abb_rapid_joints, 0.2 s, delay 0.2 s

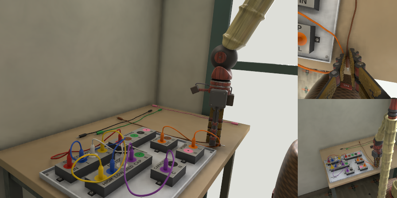R joints -9 1 31 123 1 25 167, 399 63 30, 0 1 -100, 37 -93 -1, 10. Torso joints 140. Camera 107 736 316, 65 -73 -22, -74 -67 6
MoveAbsJ [-9.3,0.7,30.6,123.0,1.0,25.4,166.7], vmax, fine, tool0;
g_MoveTo 9.8;
Set_torso [140.0];

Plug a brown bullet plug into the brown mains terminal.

MoveAbsJ [-9.2,-7.5,24.6,124.0,5.3,35.4,138.9], vmax, fine, tool0;
g_MoveTo 0.0;
